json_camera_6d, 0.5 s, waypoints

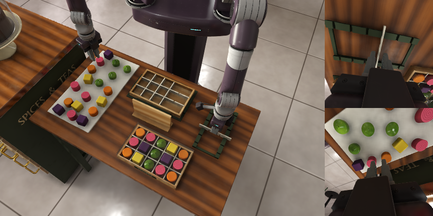R -316 -241 1118, 0 52 86, -68 62 -38, 16. L 222 85 995, 0 53 85, -48 75 -47, 20. Base. Camera 939, 0 -52 -85
{"right": {"position": [-0.316, -0.241, 1.118], "rotation": [0.729, 0.587, -0.351, -0.684, 0.623, -0.380], "gripper": 0.016}, "left": {"position": [0.222, 0.085, 0.995], "rotation": [0.879, 0.405, -0.250, -0.476, 0.746, -0.465], "gripper": 0.020}, "base": [0.000, 0.000, 0.000]}

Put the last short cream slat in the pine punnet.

{"right": {"position": [-0.315, -0.241, 1.118], "rotation": [0.729, 0.587, -0.352, -0.684, 0.623, -0.379], "gripper": 0.016}, "left": {"position": [0.222, 0.099, 1.015], "rotation": [0.879, 0.406, -0.250, -0.477, 0.746, -0.465], "gripper": 0.020}, "base": [0.000, 0.000, 0.000]}
